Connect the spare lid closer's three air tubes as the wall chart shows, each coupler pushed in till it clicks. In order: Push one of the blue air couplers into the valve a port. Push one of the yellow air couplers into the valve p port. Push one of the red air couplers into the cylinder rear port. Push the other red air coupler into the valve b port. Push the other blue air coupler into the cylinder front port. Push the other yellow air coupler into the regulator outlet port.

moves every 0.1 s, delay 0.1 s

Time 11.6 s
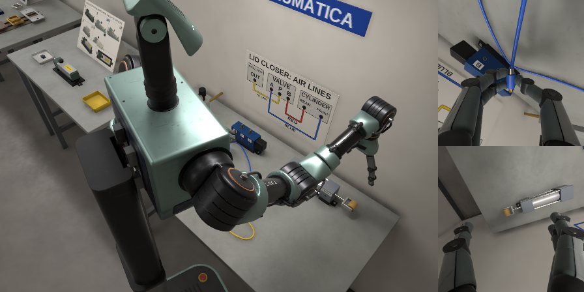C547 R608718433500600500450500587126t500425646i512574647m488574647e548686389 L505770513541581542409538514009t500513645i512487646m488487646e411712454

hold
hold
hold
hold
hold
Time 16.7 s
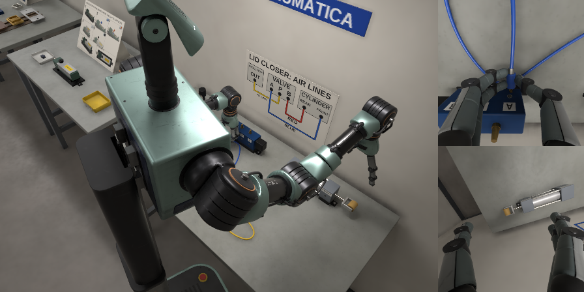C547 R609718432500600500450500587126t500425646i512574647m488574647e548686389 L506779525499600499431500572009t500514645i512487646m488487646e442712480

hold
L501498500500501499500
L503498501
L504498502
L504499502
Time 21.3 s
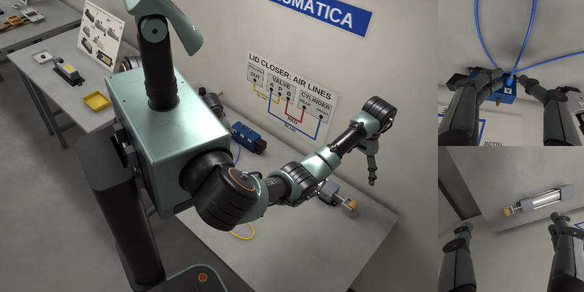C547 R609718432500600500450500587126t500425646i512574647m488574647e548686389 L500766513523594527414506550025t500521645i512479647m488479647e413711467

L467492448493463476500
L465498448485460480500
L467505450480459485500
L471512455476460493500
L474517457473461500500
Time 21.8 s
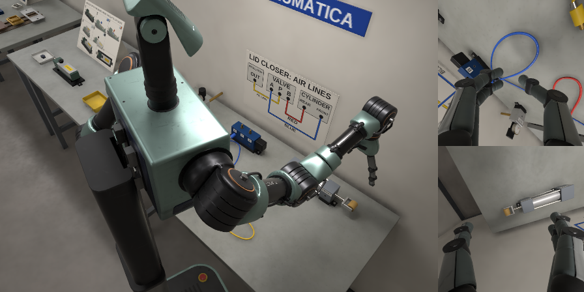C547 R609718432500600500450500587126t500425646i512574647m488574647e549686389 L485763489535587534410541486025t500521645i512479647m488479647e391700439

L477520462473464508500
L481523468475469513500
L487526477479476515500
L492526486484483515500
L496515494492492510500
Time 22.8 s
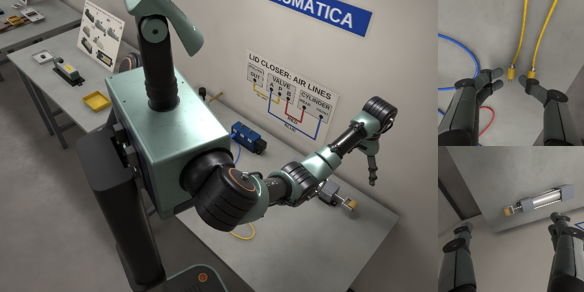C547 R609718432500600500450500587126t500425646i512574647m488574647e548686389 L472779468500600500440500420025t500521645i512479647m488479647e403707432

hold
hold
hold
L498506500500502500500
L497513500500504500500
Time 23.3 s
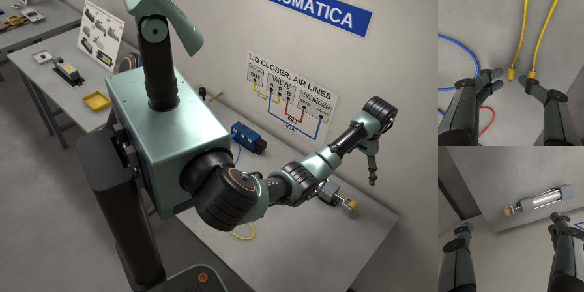C547 R610718432500600500450500587126t500425646i512574647m488574647e548686389 L473779469500600500440500420025t500521645i512479647m488479647e403707432

L497517500500505500500
L498517500500505499500
L499515499
L499513499
L499509499
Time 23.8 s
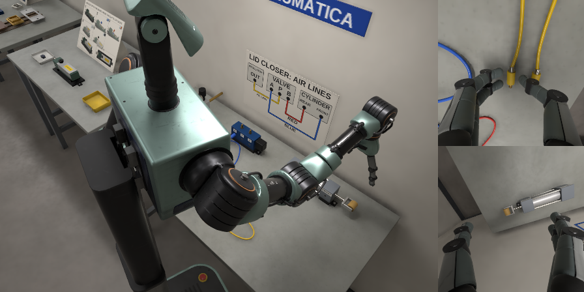C547 R609718432500600500450500587126t500425646i512574647m488574647e548686389 L472787469500600500434500425025t500521645i512479647m488479647e404708432

L499505499500500500500
L499502499
L499501499
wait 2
Lt500496500i500505500m500505500
hold
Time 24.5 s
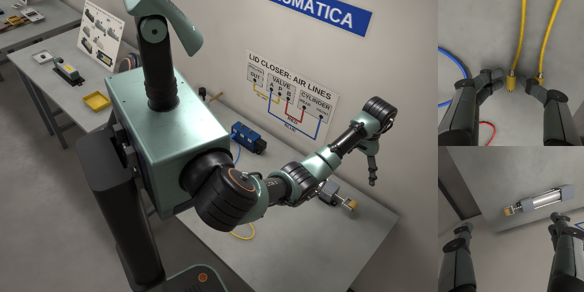C547 R609718432500600500450500587126t500425646i512574647m488574647e548686389 L472789469500600500434500425025t500522645i512479646m488479646e404708432

hold
Lt500496500i500505500m500505500
Lt500496500i500505500m500505500
Lt500496500
Lt500501500i500505500m500502500
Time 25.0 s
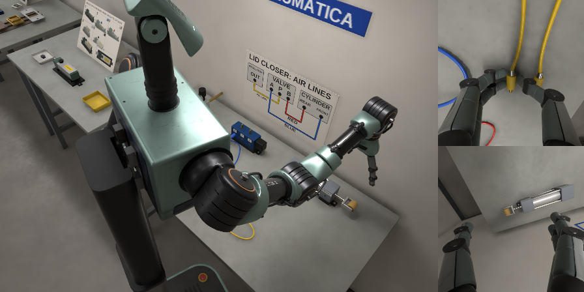C547 R609718432500600500450500587126t500425646i512574647m488574647e549686389 L472789469500600500434500425014t500517645i512486647m488486647e404708433

Lt500496499i500503499m500504499
Lt500484493i500512495m500512495
Lt500473486i500519491m500520491
Lt500471484i500521489m500522489
Li500521489m500522489
hold
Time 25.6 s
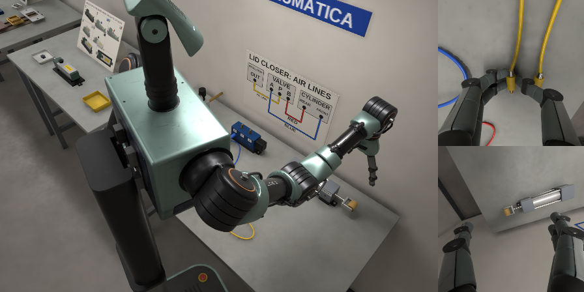C547 R610718432500600500450500587126t500425646i512574647m488574647e549686389 L472790469500600500434500425008t500514644i512488646m488488646e405708432

hold
Li500521490
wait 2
L500486500503504496500
L502471503508508491500
L508461510515517486500t500475487i500519491m500520491
L515462518521524483500t500480490i500516493m500516493
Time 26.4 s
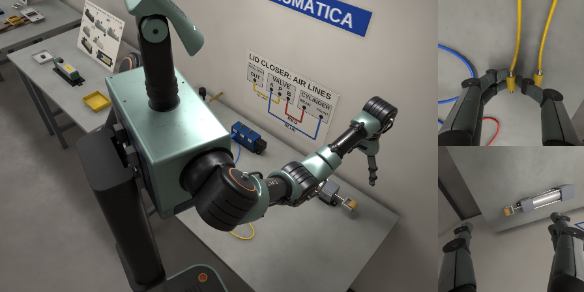C547 R610718432500600500450500587126t500425646i512574647m488574647e548686389 L473784470506600505431508428008t500514644i512489646m488488646e401705430

L523468525524531485500
L528474531526536490500t500477488i500518491m500519491
L533482535525538498500t500478489i500518492m500518492
L536488538524540505500t500481491i500515493m500516493
L539497541520542513500
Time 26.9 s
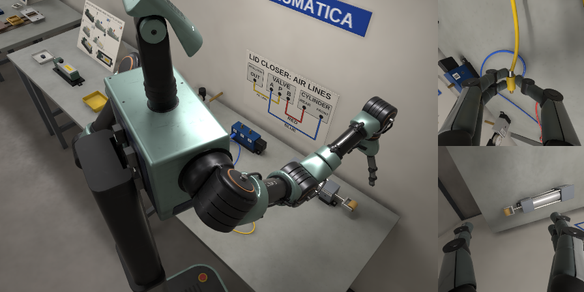C547 R609718432500600500450500587126t500425646i512574647m488574647e549686389 L485769484536588531410542485008t500514644i512488646m488488646e394701432

L540503543515542519500t500480490i500516493m500517493
L538508542507538524500t500477488i500518491m500519491
L535511539501534525500t500474486i500521490m500521490
L532514535494530524500t500473485m500522489
L527515530490524521500
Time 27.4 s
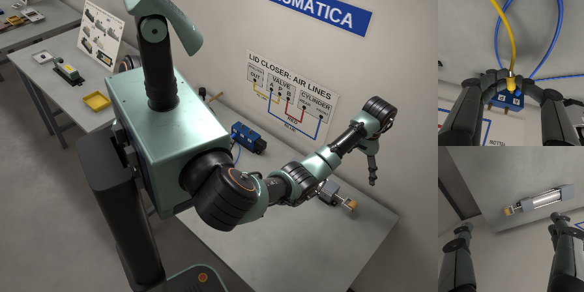C547 R610718433500600500450500587126t500425646i512574647m488574647e548686389 L506773507524594523419506559008t500513644i512488646m488488646e424716461

L521514522490517516500
L515513514493510510500
L508508507496505506500
hold
Lt500479489i500518492m500518492
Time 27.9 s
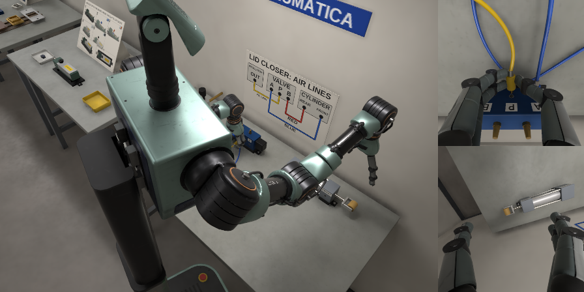C547 R610718433500600500450500587126t500425646i512574647m488574647e548686389 L514779516507600506434500575008t500513644i512488646m488488646e442715471

Lt500482491i500515493m500516493
hold
hold
hold
hold
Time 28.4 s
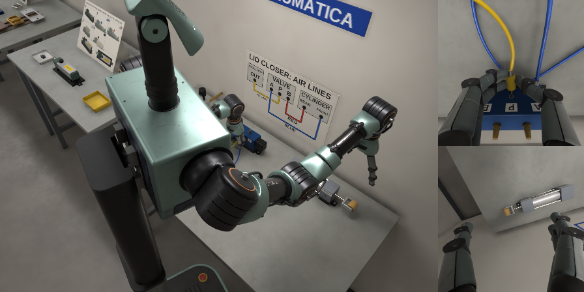C547 R609718432500600500450500587126t500425646i512574647m488574647e548686389 L514779516507600506434500575008t500514644i512488646m488488646e442715471

hold
L501498501500501500500
L503498502500503500500
L504499503
L503500503
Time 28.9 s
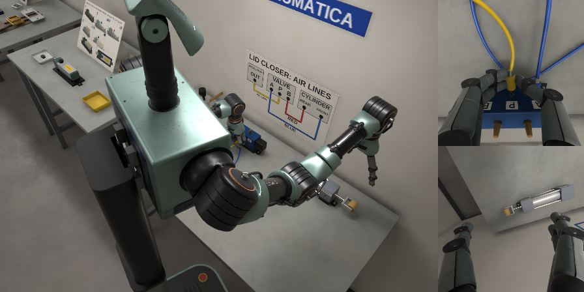C547 R609718432500600500450500587126t500425646i512574647m488574647e548686389 L515779517507600506436500577008t500514644i512488646m488488646e444715471

L502499503
L502498503
L503499502
L503499502
Lt500479489i500518492m500518492
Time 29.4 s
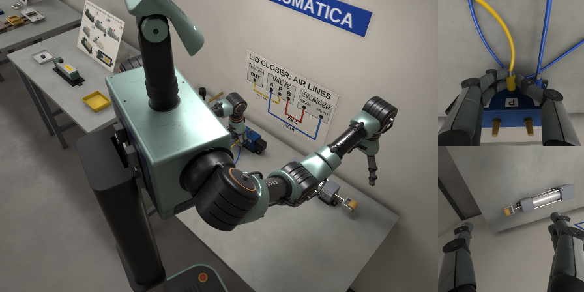C547 R609718432500600500450500587126t500425646i512574647m488574647e548686389 L516780519507600506436500577009t500514644i512488646m488488646e445715472

Lt500476487i500520490m500520490
Lt500474485i500522489m500522489
hold
L501498501
L502498502
L504498504
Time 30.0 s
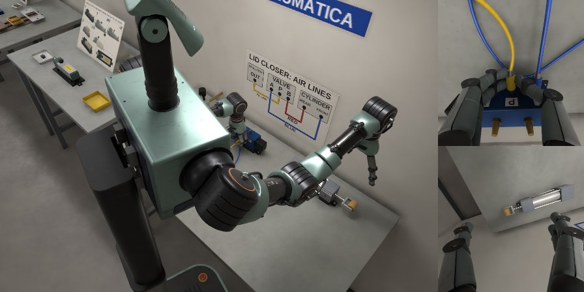C547 R609718432500600500450500587126t500425646i512574647m488574647e548686389 L517780519507600506436500577008t500513644i512488646m488488646e446715473

L506498505
L506498506
L507498507
L508498508
L509498508
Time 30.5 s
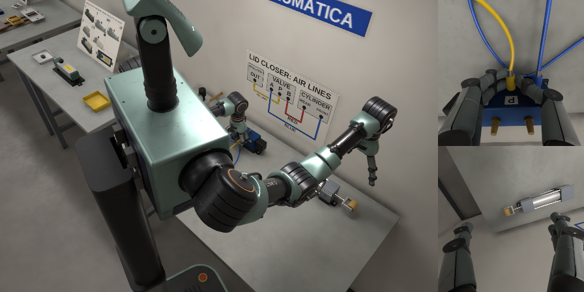C547 R609718432500600500450500587126t500425646i512574647m488574647e548686389 L517780520506600505436500577008t500513644i512488646m488488646e448714474

hold
L504498503
L501498500
L498498498
L496498496
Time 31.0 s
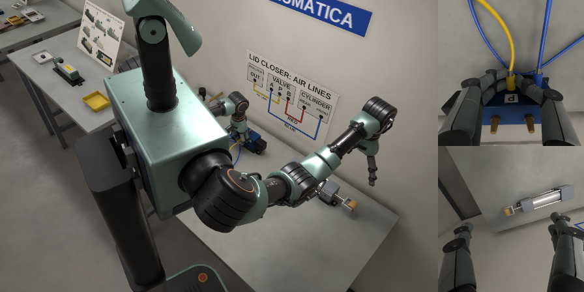C547 R609718432500600500450500587126t500425646i512574647m488574647e549686389 L518780520506600506436500577008t500513644i512488646m488488646e448714474

L496498495
Lt500476487i500520490m500521490
Li500521490
Lt500474485i500522489m500522489
L497499496t500475486i500521490
